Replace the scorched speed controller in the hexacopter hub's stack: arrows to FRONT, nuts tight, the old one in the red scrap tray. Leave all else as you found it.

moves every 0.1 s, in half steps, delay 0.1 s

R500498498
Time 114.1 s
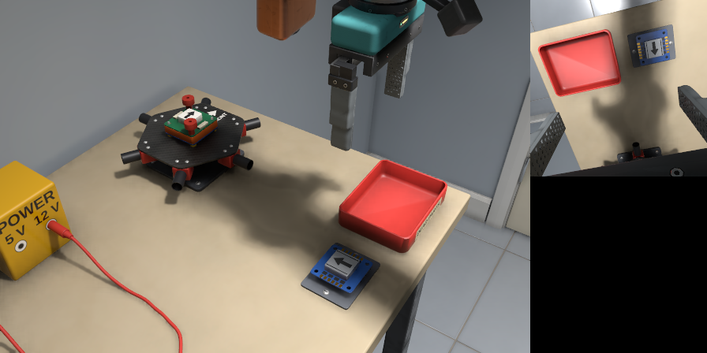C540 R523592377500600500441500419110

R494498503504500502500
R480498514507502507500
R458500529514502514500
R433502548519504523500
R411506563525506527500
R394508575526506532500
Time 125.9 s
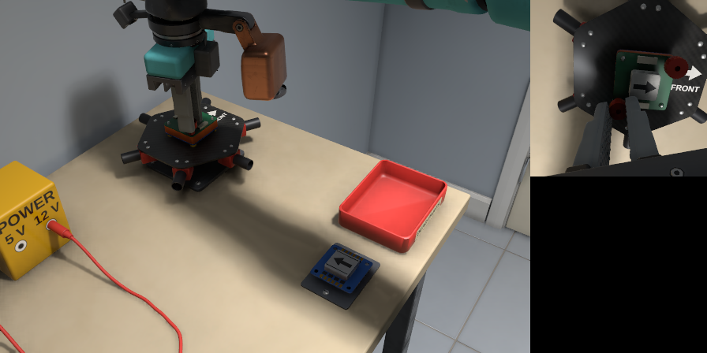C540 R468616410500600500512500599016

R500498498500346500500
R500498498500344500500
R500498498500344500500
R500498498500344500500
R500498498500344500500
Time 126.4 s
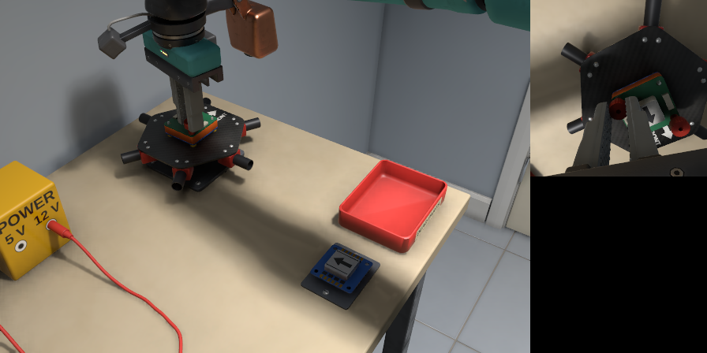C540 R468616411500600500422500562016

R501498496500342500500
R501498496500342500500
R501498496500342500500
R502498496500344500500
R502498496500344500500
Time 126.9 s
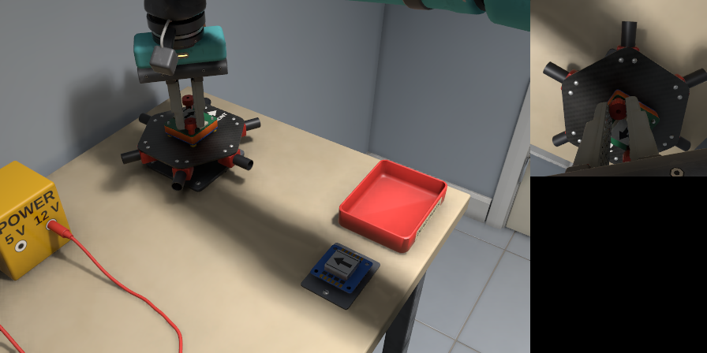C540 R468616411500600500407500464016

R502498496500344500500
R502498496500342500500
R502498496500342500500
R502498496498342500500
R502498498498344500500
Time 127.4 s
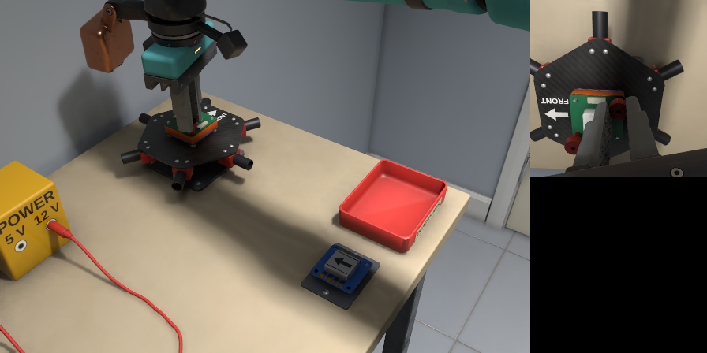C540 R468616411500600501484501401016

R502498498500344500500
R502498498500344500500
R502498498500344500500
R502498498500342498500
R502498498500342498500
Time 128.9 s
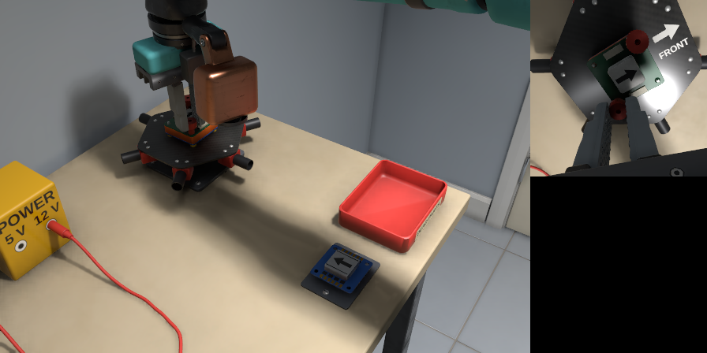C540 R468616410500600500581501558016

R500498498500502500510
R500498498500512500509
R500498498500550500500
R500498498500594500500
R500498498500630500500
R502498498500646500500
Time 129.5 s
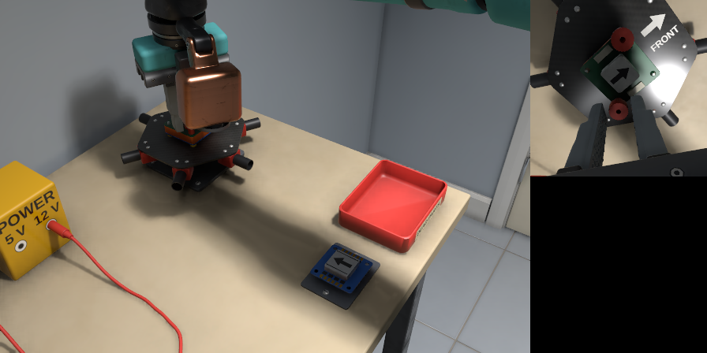C540 R468616410500600500597500525025

R502498500500654500500
R502498500500656500500
R502498500500656500500
R500498498500656500500
R500496498500656500500
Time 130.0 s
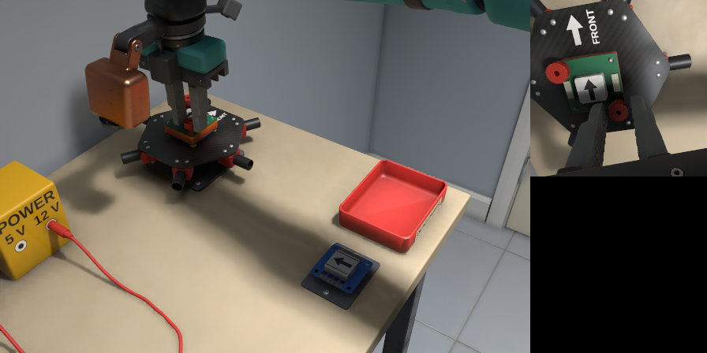C540 R468616411500600500572500431025

R500496498502656500500
R502496498502656500500
R502498498502656500500
R502498498500656500500
R500498498500656500500
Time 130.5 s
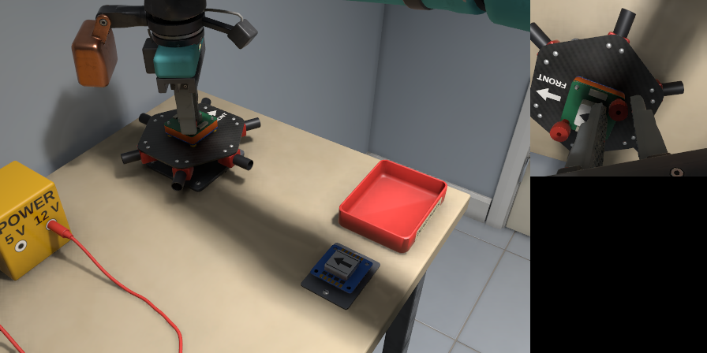C540 R468616410500600500477500403025

R500498498500656500500
R500496498502656500500
R502496498502656500500
R502496498502656500500
R502498498500656500500
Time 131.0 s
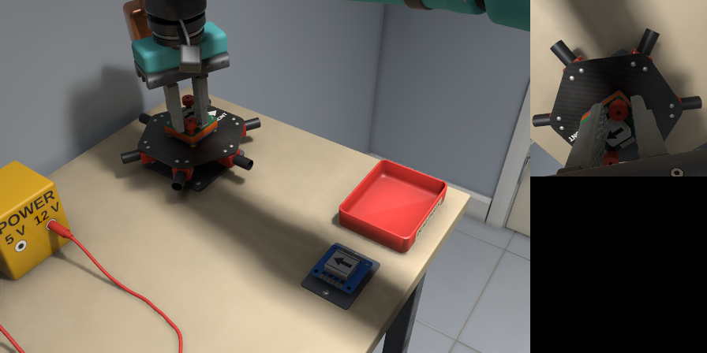C540 R468616410500600500405500470025

R500498498500656500500
R500498498500658500500
R500498498500658500500
R500496498500656500500
R502496498500656500500
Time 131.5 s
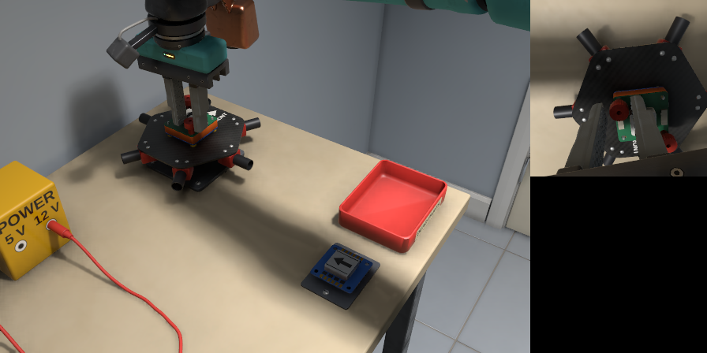C540 R468616410500600500426500567025

R502496498500656500500
R502498498500656500500
R500498500498656500500
R500498500498648500500
R500498500498610500500
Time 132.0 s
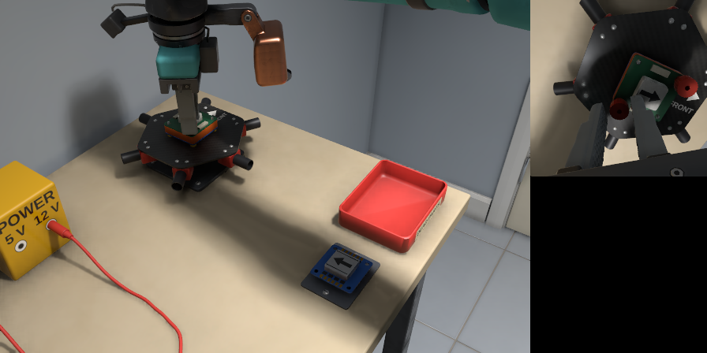C540 R468616410500600500518500598025

R500498498500566500500
hold
R502498498500510500475
hold
hold
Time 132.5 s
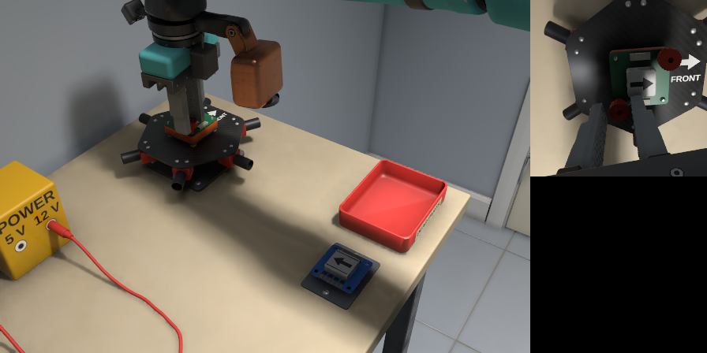C540 R468616410500600500546500589016

hold
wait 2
R500496498500454500500
R500496498500406500500
R500496498500366500500
R500496498500350500500
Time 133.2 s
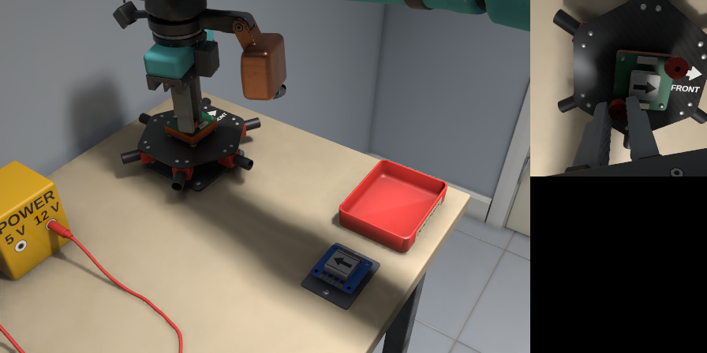C540 R468616410500600500512500599016

R500498498500346500500
R500498498500344500500
R500498498500344500500
R500498498500344500500
R502498498500344500500
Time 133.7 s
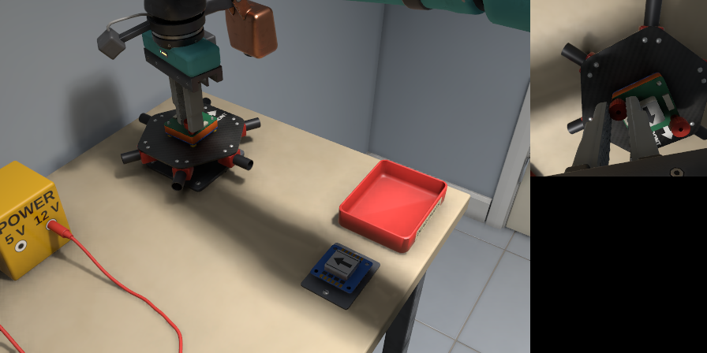C540 R468616411501600500422501562016

R502498498500342502500
R502498498500342502500
R502498498500342502500
R500498498500344500500
R500498498500344500500
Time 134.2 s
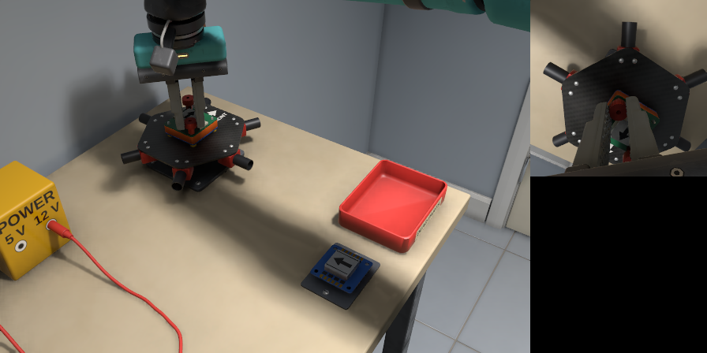C540 R468616411500600500407500464016

R500498498500344500500
R502498498500342500500
R502498498500342500500
R502498498498342500500
R502498498498344500500
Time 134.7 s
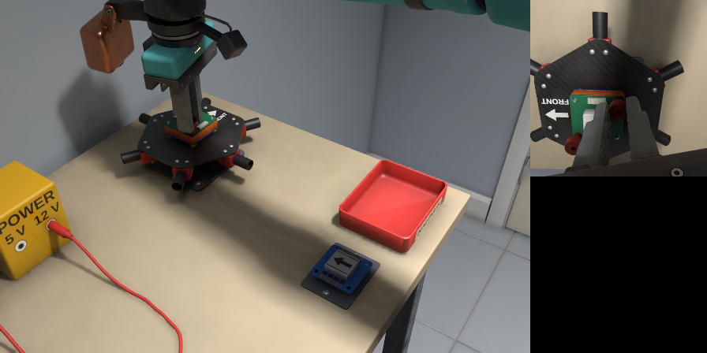C540 R468616410500600501484501401016

R500498498498344500500
R500498498500344500500
R500498498500344500500
R500498498498342500500
R500498498498342500500
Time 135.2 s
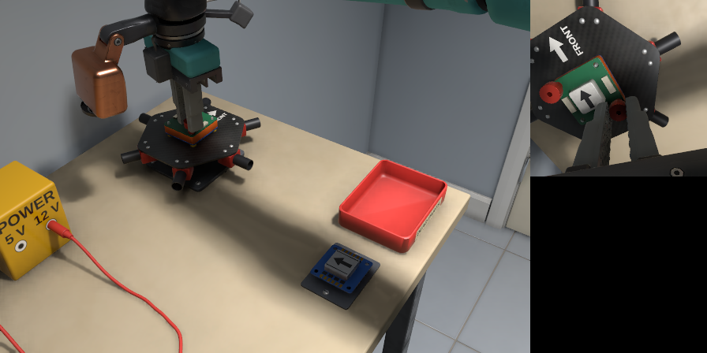C540 R468616411500600500577500436016

R502498498498342500500
R502498498500344500500
R502498498500344500500
R502498498500352500500
R502498498500388500500
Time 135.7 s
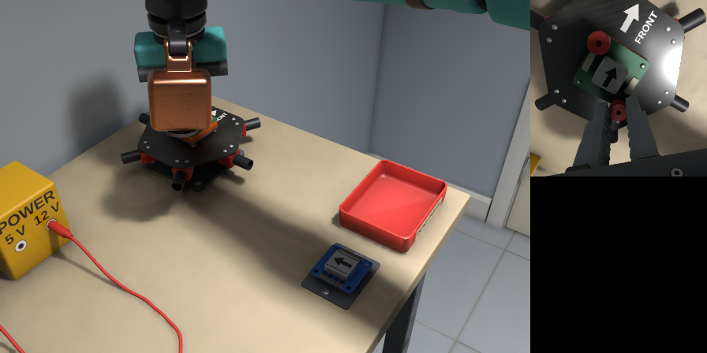C540 R468616411500600500594500533016

hold
hold
hold
hold
hold
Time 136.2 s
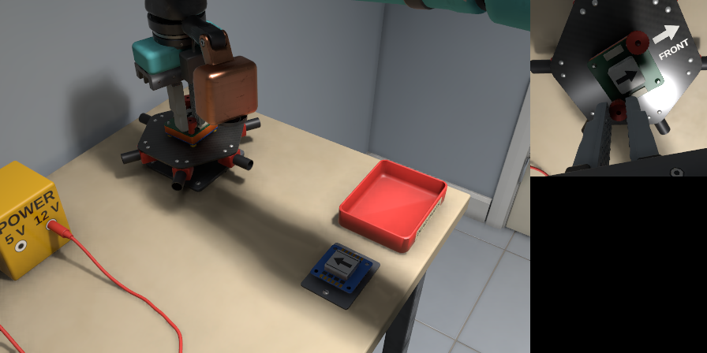C540 R468616411500600500581500559016

R500498498500502500510
R500498498500512500509
R500498498500550500500
R502498498500594500500
R502498498500630500500
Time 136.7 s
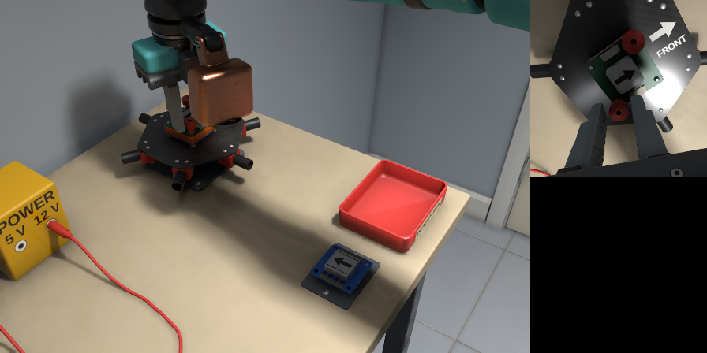C540 R468616410500600500591500542025

R502496498500648500500
R500496498500654500500
R500496498500656500500
R500498498500656500500
R502498498500656500500
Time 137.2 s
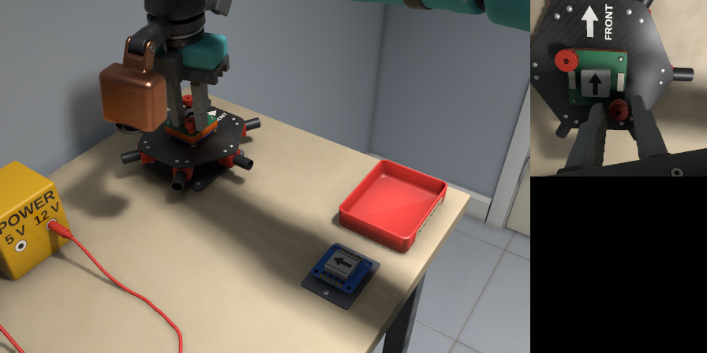C540 R468616410500600500585500447025

R502498498502656500500
R502498498502656500500
R502496498502656500500
R500496498500656500500
R500496498500656500500
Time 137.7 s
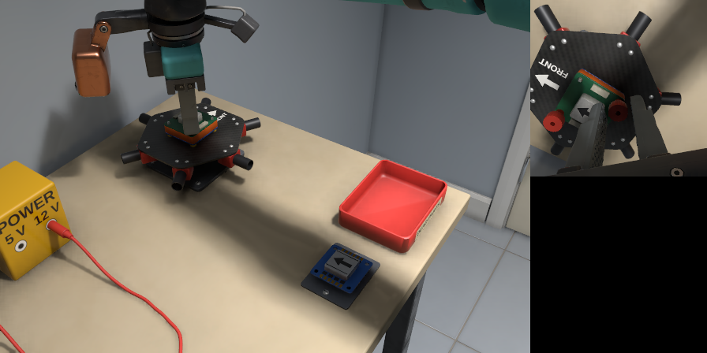C540 R468616410500600500498500400025

R500498498500656500500
R502498498502656500500
R502498498502658500500
R502496498502658500500
R500498498500656500500
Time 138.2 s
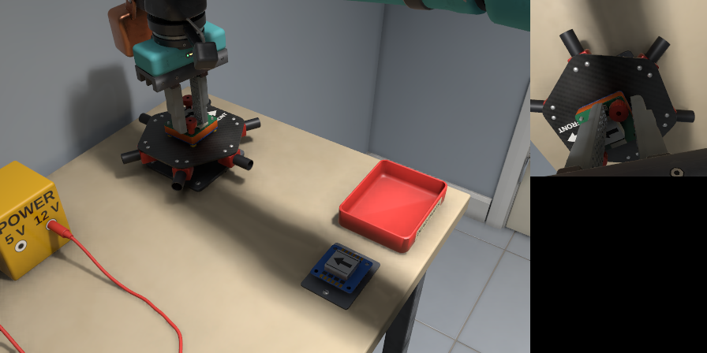C540 R468616410500600500413500451025

R500498498500656500500
R500498498500656500500
R500498498500656500500
R502496498500656498500
R502496500500656498500
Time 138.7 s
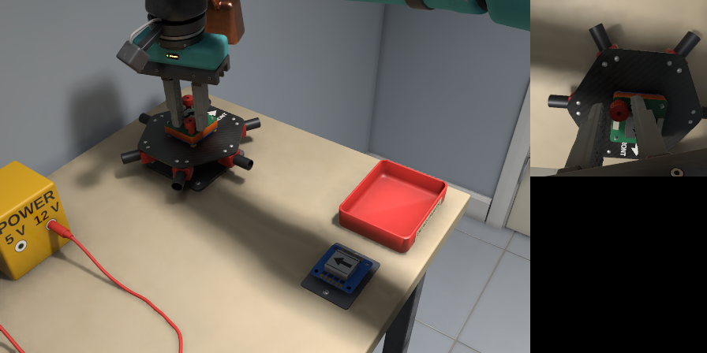C540 R468616410500600500413500550025

R502496500500656498500
R500498500500656500500
R500498498500656500500
R500498498500656500500
R500498498500650500500
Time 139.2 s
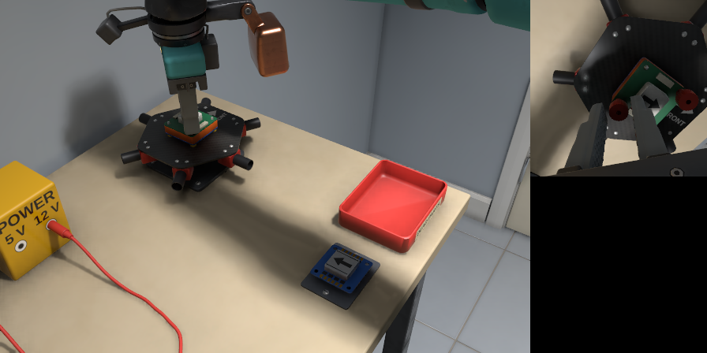C540 R468616410500600500498500600025

R500498498500612500500
hold
hold
R502496498500508500475
hold
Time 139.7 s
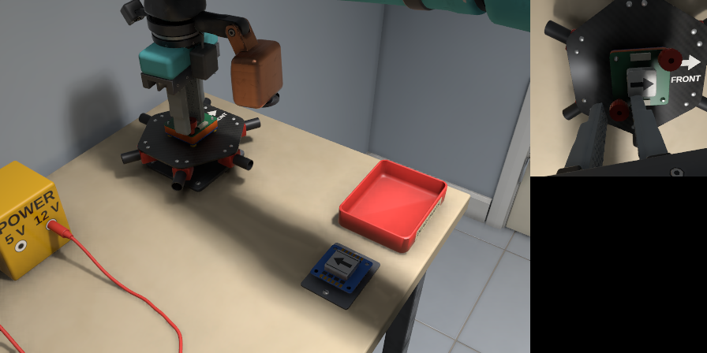C540 R468616410500600500546500589019

hold
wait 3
R502496498500454500500
R502496498500408500500
R502496498500366500500
R502496498500350500500
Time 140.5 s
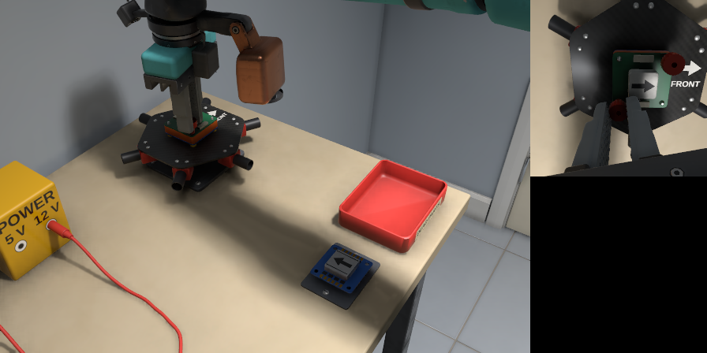C540 R468616411500600500522500597017

R502496498500344500500
R500496498500344500500
R500496498500342500500
R502496498500344500500
R502496498500344500500
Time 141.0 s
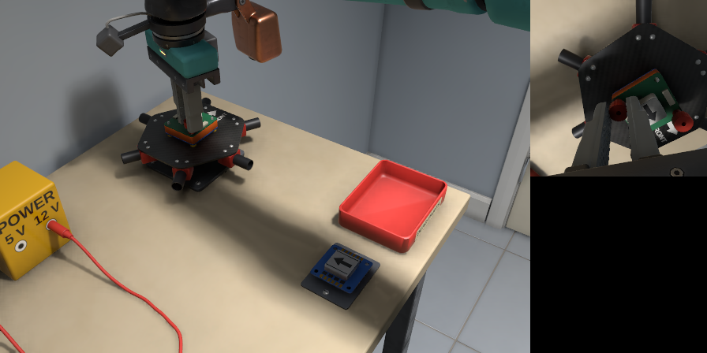C540 R468616411500600500428500570017

R502496498500344500500
R502496498500342500500
R502496498500342500500
R502498498500342500500
R502498498500344500500
